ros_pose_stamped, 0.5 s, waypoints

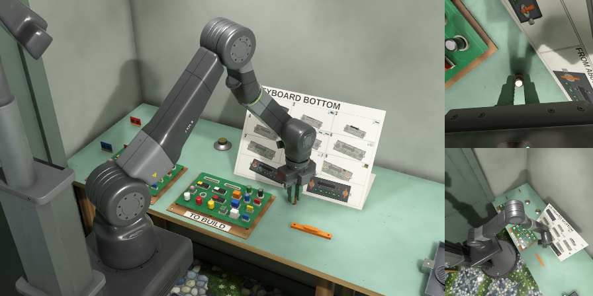R 514 -275 24, 0 0 -100, 86 -51 0, 14. Base. Camera -631 -663 1039, 72 40 -57, 47 -88 -2
pose: {position: {x: 0.5138, y: -0.2746, z: 0.0245}, orientation: {x: -0.869, y: -0.495, z: 0.001, w: 0.001}}
gripper: {position: 0.0144}
base: {forward: 0.0000, left: 0.0000, turn_left: 0.000}

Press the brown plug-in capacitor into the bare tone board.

pose: {position: {x: 0.4968, y: -0.2332, z: 0.0890}, orientation: {x: -0.869, y: -0.495, z: 0.002, w: 0.001}}
gripper: {position: 0.0004}
base: {forward: 0.0001, left: 0.0000, turn_left: 0.000}
